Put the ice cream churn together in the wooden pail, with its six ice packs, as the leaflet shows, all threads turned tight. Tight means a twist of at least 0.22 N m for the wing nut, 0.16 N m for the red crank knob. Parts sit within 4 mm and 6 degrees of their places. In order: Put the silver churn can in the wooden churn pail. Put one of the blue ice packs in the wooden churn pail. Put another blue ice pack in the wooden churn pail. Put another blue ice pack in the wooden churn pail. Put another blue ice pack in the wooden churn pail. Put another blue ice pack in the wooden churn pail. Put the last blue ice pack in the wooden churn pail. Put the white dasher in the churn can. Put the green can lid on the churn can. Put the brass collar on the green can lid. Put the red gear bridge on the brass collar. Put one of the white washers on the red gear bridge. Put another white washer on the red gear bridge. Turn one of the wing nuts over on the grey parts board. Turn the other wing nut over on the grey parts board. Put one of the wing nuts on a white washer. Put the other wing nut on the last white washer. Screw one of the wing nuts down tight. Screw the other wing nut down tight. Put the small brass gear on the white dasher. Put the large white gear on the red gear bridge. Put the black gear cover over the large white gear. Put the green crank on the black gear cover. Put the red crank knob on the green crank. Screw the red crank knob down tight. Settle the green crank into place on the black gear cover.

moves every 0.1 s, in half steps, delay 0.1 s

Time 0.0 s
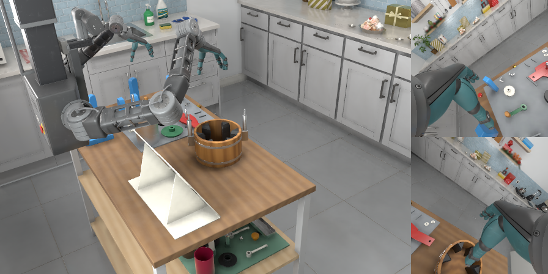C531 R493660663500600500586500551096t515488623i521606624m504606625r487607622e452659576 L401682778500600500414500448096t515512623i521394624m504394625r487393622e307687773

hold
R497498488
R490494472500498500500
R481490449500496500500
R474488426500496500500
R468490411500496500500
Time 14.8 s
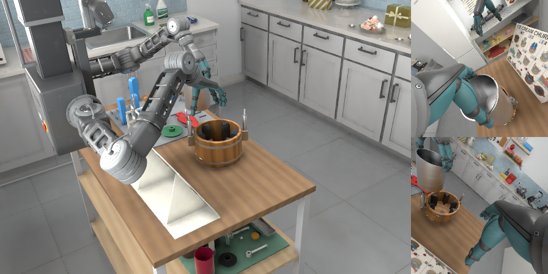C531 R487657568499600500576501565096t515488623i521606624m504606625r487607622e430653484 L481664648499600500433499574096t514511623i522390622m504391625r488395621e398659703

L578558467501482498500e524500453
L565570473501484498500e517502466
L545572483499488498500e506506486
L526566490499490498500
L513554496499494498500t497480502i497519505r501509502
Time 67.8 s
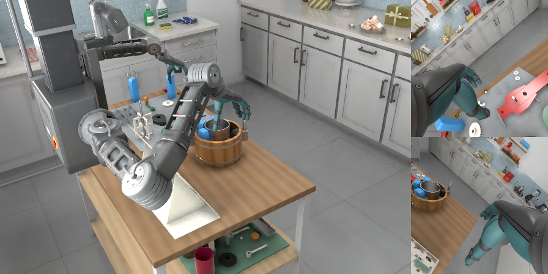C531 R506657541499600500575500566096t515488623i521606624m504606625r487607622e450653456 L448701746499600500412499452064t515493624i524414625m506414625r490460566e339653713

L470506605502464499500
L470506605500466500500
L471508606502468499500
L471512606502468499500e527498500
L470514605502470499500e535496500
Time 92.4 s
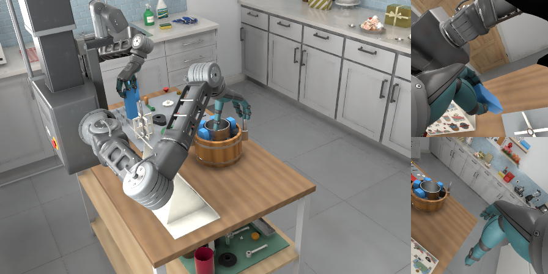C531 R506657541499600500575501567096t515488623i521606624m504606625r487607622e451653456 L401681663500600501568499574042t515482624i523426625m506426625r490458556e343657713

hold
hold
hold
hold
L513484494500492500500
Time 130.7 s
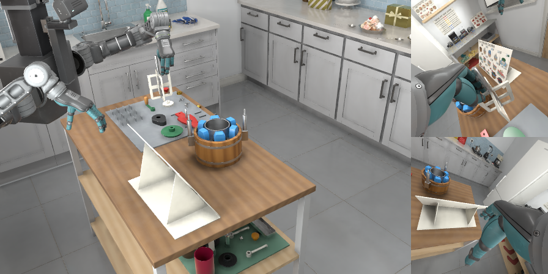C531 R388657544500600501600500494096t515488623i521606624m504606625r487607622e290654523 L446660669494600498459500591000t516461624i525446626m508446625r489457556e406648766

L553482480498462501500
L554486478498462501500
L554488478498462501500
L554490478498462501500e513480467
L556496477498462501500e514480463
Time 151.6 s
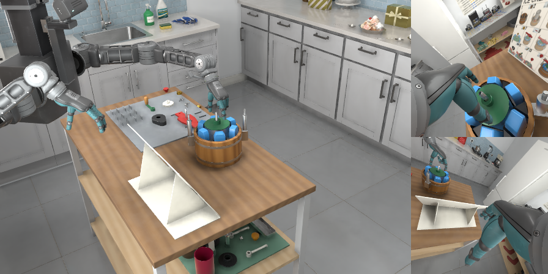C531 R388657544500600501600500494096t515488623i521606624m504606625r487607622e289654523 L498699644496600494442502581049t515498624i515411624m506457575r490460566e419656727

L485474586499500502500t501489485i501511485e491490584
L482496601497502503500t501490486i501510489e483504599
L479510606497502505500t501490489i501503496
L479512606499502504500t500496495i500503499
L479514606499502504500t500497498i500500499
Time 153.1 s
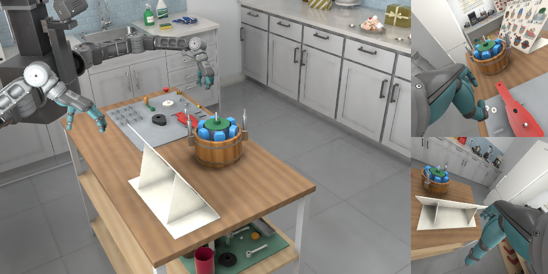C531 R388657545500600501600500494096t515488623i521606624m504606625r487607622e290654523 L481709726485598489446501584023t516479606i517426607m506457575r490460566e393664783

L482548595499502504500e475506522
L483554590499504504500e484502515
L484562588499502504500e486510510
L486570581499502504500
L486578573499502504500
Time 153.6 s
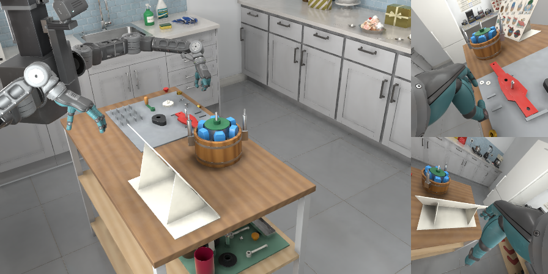C531 R388657545500600501600500494096t515488623i521606624m504606625r487607622e289654523 L476724752480597488448500585023t517480606i517426607m506457575r490460566e388667787

L489588555499502502500
L493592542499500502500
L496578522
L498554509501500502500
L499528502
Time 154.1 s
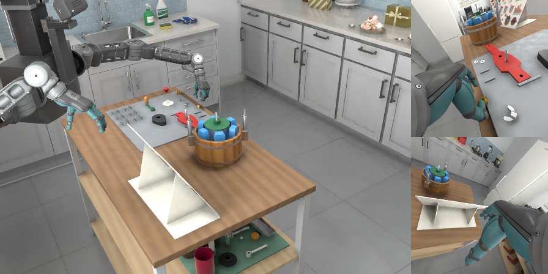C531 R388657544500600501600501494096t515488623i521606624m504606625r487607622e289654523 L473746763478597487449500586023t517480606i517426607m506457575r490460566e391675783

hold
hold
hold
L502514499
L504530499
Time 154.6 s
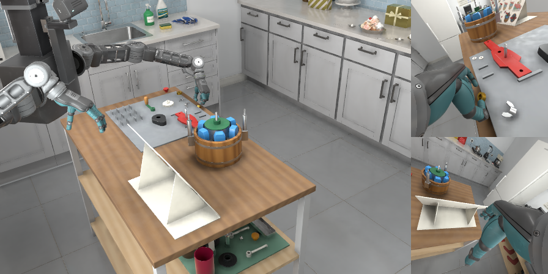C531 R388657545500600501600500494096t515488623i521606624m504606625r487607622e289654523 L473748763477597487449499586023t517480606i517426607m506457575r490460566e391676782

L501532498
L501526498
L501514502
L501504502
hold
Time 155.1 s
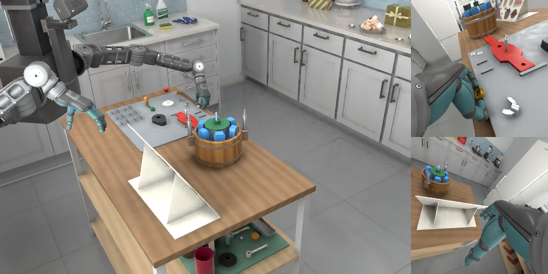C531 R388657544500600501600500494096t515488623i521606624m504606625r487607622e289654523 L474755763477597487449499586023t517480606i517426607m506457575r490460566e393679779

hold
Lt500495500i500505500
hold
hold
Lt501498500i501505500
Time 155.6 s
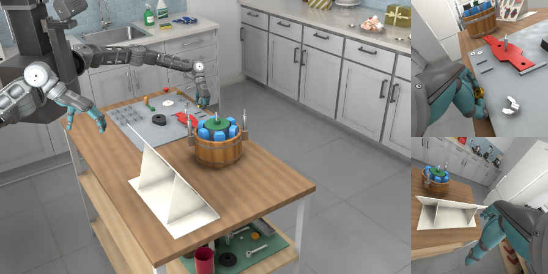C531 R388657545500600501600500494096t515488623i521606624m504606625r487607622e289654523 L474755763477597488449499586016t517475606i517431607m506457575r490460566e393679779

Lt501499500
Lt501499500i501505500
Lt500497500i500505500
Lt500496500i500505500
Lt499500500i500501500
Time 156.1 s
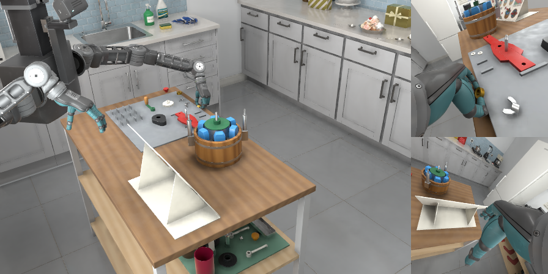C531 R388657544500600501600500494096t515488623i521606624m504606625r487607622e289654523 L474755763477597487449499586012t517473607i517435608m506457575r490460566e393679779

Lt500498499i501502499m500500498r500500498
Lt500497498i501503497m500500497r500500497
Lt501496499i501505498m500500497
Lm500500497r500500497
Lm500500497r500500497
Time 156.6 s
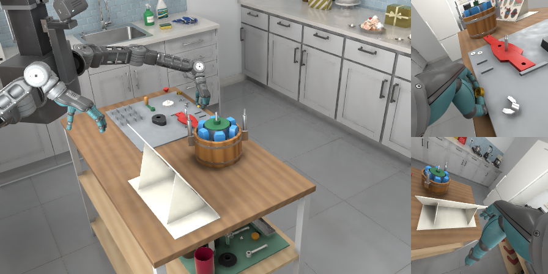C531 R388657545500600501600500494096t515488623i521606624m504606625r487607622e289654523 L474755763477597488449499586011t518472606i518435608m506457571r490460563e393679779

Lt500497499m500500497
Lm500500497r500500497
L499490498
L499478498m500500497r500499497e496482509
L501462496501498498500
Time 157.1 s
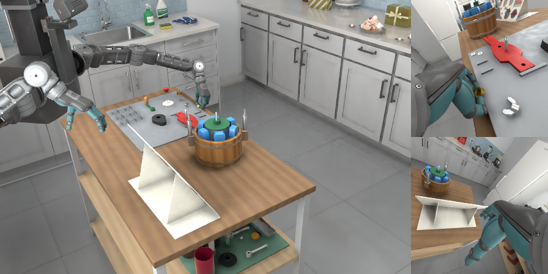C531 R388657544500600501600501494096t515488623i521606624m504606625r487607622e289654523 L474753763477597488449499586011t518472606i518435608m506457567r490459559e392677780

L504446491503496497500t500498499m500499498r500499499
L506428469507494494500t500499499i500503498m500499500r500499501
L510416447508490493500m500500502
L511420430508488491500r500500502
L514428419508488491500
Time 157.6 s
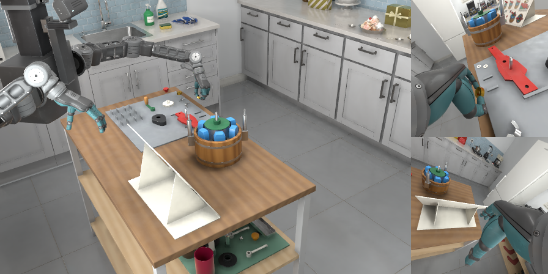C531 R388657545500600501600500494096t515488623i521606624m504606625r487607622e290654523 L476736755483598492443497582011t518472606i517435608m506456567r490458559e387670787

L515436410510488491500i501504499
L516440406510488491500t500498499e509474495
L515446402510486491500i501505498m500500499r500500499e518476489
L517450401511486488500t500497499m500499498
L516456399513486488500r500499498
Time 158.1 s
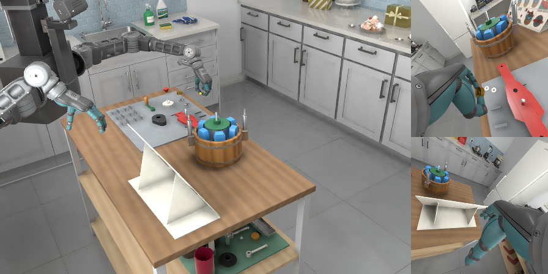C531 R388657545500600501600500494096t515488623i521606624m504606625r487607622e290654523 L481718727494600501432495573011t518472606i518435608m506456566r490458559e390663786

L518458397513484488500t500498499
L517462395513484488500t499499499i500503499
L517464395513484488500m500501501r500501501
L517464395513484488500m500501502r500501502
L519466394513484488500
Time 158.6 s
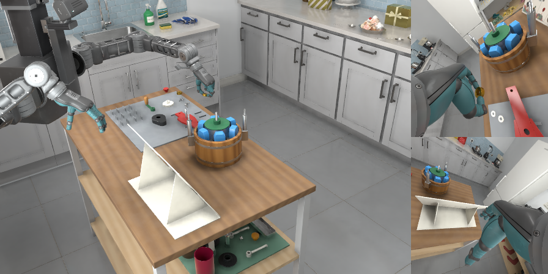C531 R388657545500600501600501494096t515488623i521606624m504606625r487607622e290654523 L487707699504599514422494562011t517472606i517435608m506456566r490458559e403659772

L519470394513484488500e556476413
L519472394513484488500e552476406
Re498500501 L519474392511486488500e546478399
L519476392512488490500t500499500e539482391
L519478392512488490500t500498499i501505498e530480383
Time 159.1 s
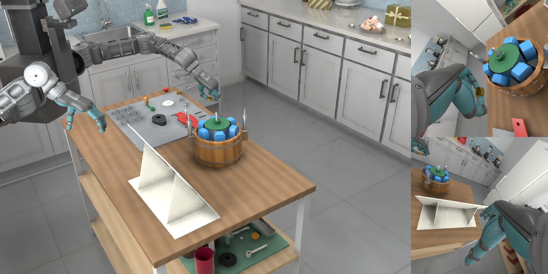C531 R388657545499600501600501494096t515488623i521606624m504606625r487607622e289654523 L492700670511596527413496549011t517472606i517435608m506456567r490458560e416653746

L521478392510490491500
L518486399508490491500
L517490408506492492500m500499499r500500499
L513504436505494494500t500497499m500499498
L507516467r500499498
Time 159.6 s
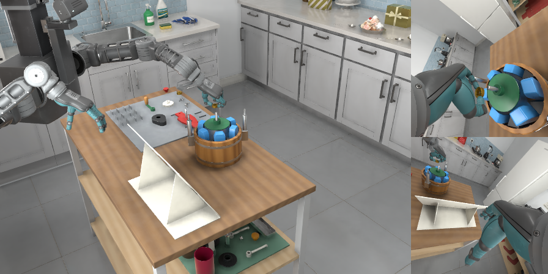C531 R388657544500600501600500494096t515488623i521606624m504606625r487607622e290654523 L497696645514593535409499541011t517472606i518435608m506456566r490458559e419651716

L503514489501500498500t500498499
Lt500499499i500503499
Lm500501501r500501501
Lm500501502r500501502
hold
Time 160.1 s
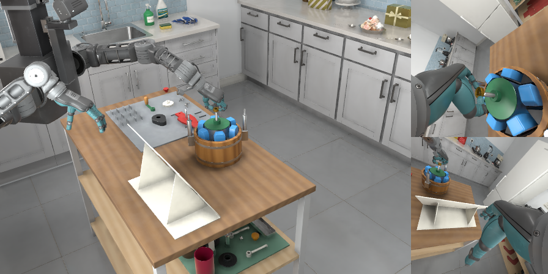C531 R388657545500600501600500494096t515488623i521606624m504606625r487607622e290654523 L498698644515592535409499541011t518472606i517435608m506456566r490458559e419652714

L501502502503500497500
L499504504505500494500
L499508502
L501512502
L500516500
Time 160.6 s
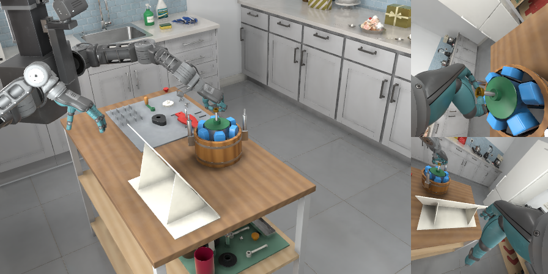C531 R388657545500600501600500494096t515488623i521606624m504606625r487607622e290654523 L498700645517591537409501541011t518472606i517435608m506456567r490459560e419653714

L499514498
L499508498
hold
hold
L500512500
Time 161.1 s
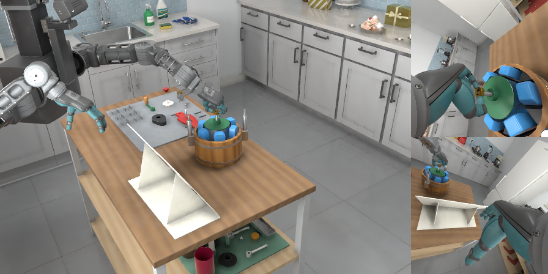C531 R388657545500600501600500494096t515488623i521606624m504606625r487607622e290654523 L498702644517591537409501541011t518472606i517435608m506456567r490459560e419654714

L500526500
L500530500
L500526500e499502498
Re498498501 L500522500e499502498
L498524501
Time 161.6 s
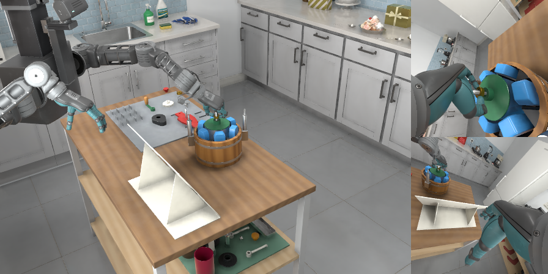C531 R388657545500600501600500494096t515488623i521606624m504606625r487607622e290654523 L498707644518591537409501541011t518472606i517435608m506456565r490459560e419656714

hold
Lt500498499i501504499
Lt500497499m500500503
Lm500500502r500500499
L494518502i500504498r500499498
L496506501m500500502
